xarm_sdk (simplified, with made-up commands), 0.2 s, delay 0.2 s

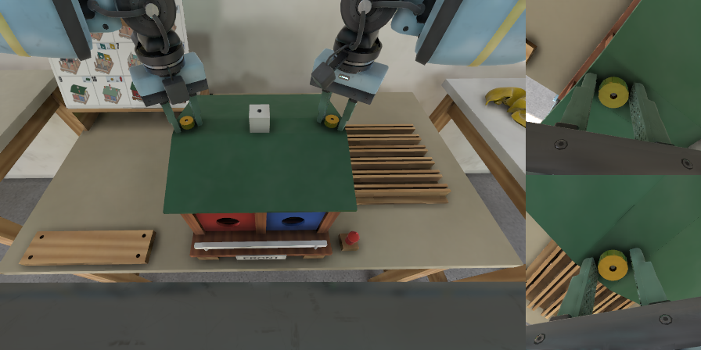R 532 -144 1003, -1 1 -100, 52 86 0, 35. L 528 157 1000, -1 0 -100, 46 -89 0, 35. Base. Head 0 56. Camera 179 0 1316, 57 0 -83, 0 -100 0
right.set_servo_cartesian([532.3, -144.0, 1002.8, 179.8, -0.5, 148.8])
right.set_gripper_position(268)
left.set_servo_cartesian([528.1, 156.5, 1000.2, -179.9, 0.3, 27.4])
left.set_gripper_position(270)
base.move(0.0, 0.0, 0.0)
head.move(-0.1, 55.6)

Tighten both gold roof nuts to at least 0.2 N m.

right.set_servo_cartesian([532.1, -143.2, 1002.9, 180.2, -0.5, 203.1])
left.set_servo_cartesian([527.3, 155.5, 1000.9, -179.7, -0.2, 79.8])
base.move(-0.1, 0.0, 0.0)
